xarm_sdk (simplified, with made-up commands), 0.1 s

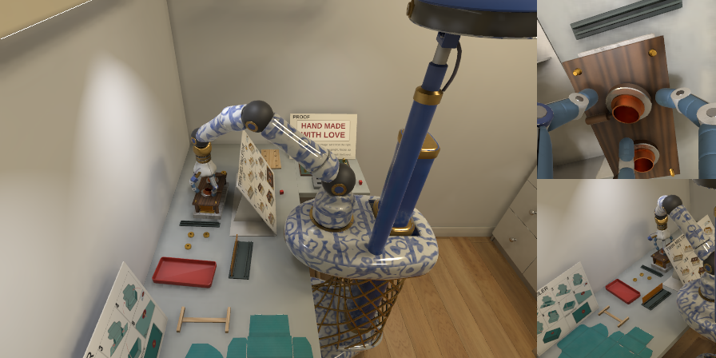R 546 -216 114, 0 1 -100, 67 -74 -1, 69, tips 0 -42 147, 37 21 147, -36 21 146. Base. Camera 308 827 993, -1 -78 -62, -100 1 1
arm.set_servo_cartesian([546.1, -215.7, 114.3, -179.6, -0.1, 42.2])
arm.set_gripper_position(412)
arm.move_thumb(0.0, -42.4, 146.9)
arm.move_index(37.2, 21.4, 146.9)
arm.move_middle(-36.4, 21.1, 146.5)
base.move(0.0, 0.0, 0.0)

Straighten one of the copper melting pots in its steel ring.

arm.set_servo_cartesian([546.3, -215.5, 111.1, -179.7, -0.1, 50.2])
arm.set_gripper_position(416)
arm.move_thumb(0.0, -41.9, 146.5)
arm.move_index(37.5, 21.6, 146.5)
arm.move_middle(-36.6, 21.4, 146.5)
base.move(0.0, -0.1, 0.0)
